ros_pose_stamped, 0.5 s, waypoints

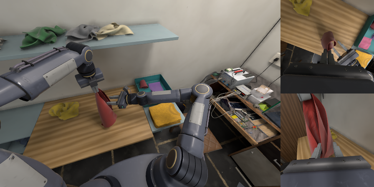R 517 51 1042, 40 88 -26, 91 -41 -1, 38. L 496 101 1175, 15 5 -99, 31 -95 0, 2. Base. Camera 50 -23 1571, 65 -19 -73, -28 -96 0
right_pose: {position: {x: 0.5168, y: 0.0506, z: 1.0420}, orientation: {x: -0.667, y: -0.428, z: -0.512, w: 0.332}}
right_gripper: {position: 0.0377}
left_pose: {position: {x: 0.4957, y: 0.1011, z: 1.1747}, orientation: {x: -0.984, y: -0.159, z: -0.079, w: 0.012}}
left_gripper: {position: 0.0023}
base: {forward: 0.0000, left: 0.0000, turn_left: 0.000}

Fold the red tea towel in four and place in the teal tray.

right_pose: {position: {x: 0.5216, y: 0.0559, z: 1.0403}, orientation: {x: -0.667, y: -0.427, z: -0.512, w: 0.332}}
left_pose: {position: {x: 0.4959, y: 0.1012, z: 1.1748}, orientation: {x: -0.984, y: -0.159, z: -0.079, w: 0.013}}
